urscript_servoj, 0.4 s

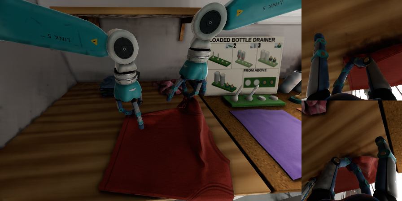R joints 74 53 -85 103 -98 72 58, 440 -212 866, -1 1 -100, -99 -13 0, 0, tips 0 -9 122, 75 0 122, 0 1 117, -75 0 122. L joints 77 15 -87 76 -100 73 8, 436 -2 822, 0 0 -100, 36 -93 0, 0, tips 0 8 121, 83 0 119, 0 -4 118, -75 0 122. Torso joints 470. Base. Head -11 37. Camera 162 -17 1077, 78 -16 -61, -20 -98 0
servoj([1.2862, 0.9217, -1.4913, 1.7954, -1.7022, 1.2490, 1.0207]) # right
rq_move(255) # right
set_thumb([0.000, -0.009, 0.122]) # right
set_index([0.075, 0.000, 0.122]) # right
set_middle([0.000, 0.001, 0.117]) # right
set_ring([-0.075, 0.000, 0.122]) # right
servoj([1.3525, 0.2683, -1.5143, 1.3250, -1.7476, 1.2800, 0.1420]) # left
rq_move(255) # left
set_thumb([0.000, 0.008, 0.121]) # left
set_index([0.083, 0.000, 0.119]) # left
set_middle([0.000, -0.004, 0.118]) # left
set_ring([-0.075, 0.000, 0.122]) # left
set_torso([0.470])
set_base([0.000, 0.000, 0.0000])
set_head([-0.1997, 0.6489])

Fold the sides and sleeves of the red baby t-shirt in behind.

servoj([1.2643, 0.8806, -1.4971, 1.6915, -1.7077, 1.2253, 0.9570]) # right
set_thumb([0.000, 0.015, 0.104]) # right
set_index([0.076, 0.000, 0.122]) # right
set_middle([0.000, -0.022, 0.096]) # right
set_ring([-0.076, 0.000, 0.122]) # right
servoj([1.3369, 0.2303, -1.5189, 1.2195, -1.7451, 1.2579, 0.0743]) # left
set_thumb([0.000, -0.014, 0.104]) # left
set_index([0.085, 0.000, 0.118]) # left
set_middle([0.000, 0.022, 0.096]) # left
set_base([0.000, 0.000, -0.0001])
